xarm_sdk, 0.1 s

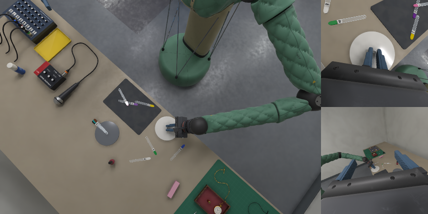R 675 -128 538, 23 97 -7, 97 -23 -3, 110. L 676 410 25, 48 -47 -74, -70 -72 1, 12. Camera 773 435 1071, -14 -13 -98, -72 69 1
right.set_servo_cartesian([674.7, -128.4, 538.0, -158.3, -85.6, 54.9])
right.set_gripper_position(850)
left.set_servo_cartesian([676.4, 410.4, 24.9, 179.5, -42.3, -43.7])
left.set_gripper_position(94)

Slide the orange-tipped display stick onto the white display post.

right.set_servo_cartesian([674.5, -128.5, 538.1, -158.4, -85.7, 55.0])
left.set_servo_cartesian([676.7, 410.5, 24.1, 179.5, -42.3, -43.7])
left.set_gripper_position(210)
